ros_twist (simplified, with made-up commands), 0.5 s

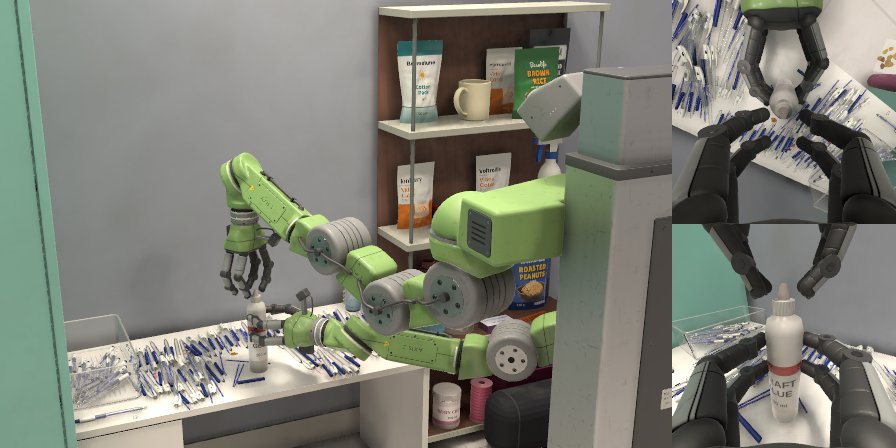R 629 383 116, 82 57 -8, 57 -82 0, 34, tips 19 -24 146, 18 26 146, -18 25 146, -18 -24 146. L 653 399 190, 0 -1 -100, -53 85 0, 31, tips 18 24 146, 18 -24 146, -18 -23 146, -18 23 146. Camera -1031 901 867, 88 -37 -29, -39 -92 -1

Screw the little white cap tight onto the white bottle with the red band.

right_twist: {linear: {x: 0.000, y: 0.000, z: 0.000}, angular: {x: 0.00, y: 0.00, z: 0.00}}
right_gripper: {position: 0.019}
right_thumb: {thumb_x: 0.000, thumb_y: 0.000, thumb_z: 0.000}
right_index: {index_x: 0.000, index_y: 0.000, index_z: 0.000}
right_middle: {middle_x: 0.000, middle_y: 0.000, middle_z: 0.000}
right_ring: {ring_x: 0.000, ring_y: 0.000, ring_z: 0.000}
left_twist: {linear: {x: -0.001, y: -0.001, z: 0.000}, angular: {x: 0.01, y: 0.00, z: 0.02}}
left_gripper: {position: 0.023}
left_thumb: {thumb_x: 0.000, thumb_y: -0.008, thumb_z: -0.001}
left_index: {index_x: 0.000, index_y: 0.008, index_z: 0.000}
left_middle: {middle_x: 0.000, middle_y: 0.008, middle_z: 0.000}
left_ring: {ring_x: 0.000, ring_y: -0.007, ring_z: 0.000}
